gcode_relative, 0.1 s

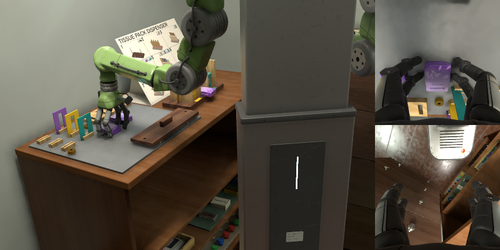R 261 -142 150, 0 0 -100, 0 100 0, 126, tips 18 -74 147, 18 74 147, -18 74 147, -18 -74 147. L 293 530 25, 3 4 -100, -84 55 0, 60, tips 18 38 147, 18 -38 147, -18 -38 147, -18 38 147. Base. Camera -1165 267 672, 91 0 -41, -3 -100 -7

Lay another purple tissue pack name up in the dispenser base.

T2 G91 G1 X0.0 Y0.0 Z0.0 A0.0 B0.0 C0.0 S58.4
T2 M100 (thumb) 0.0 -3.1 0.0
T2 M100 (index) 0.0 3.2 0.0
T2 M100 (middle) 0.0 3.2 -0.2
T2 M100 (ring) 0.0 -3.0 0.0
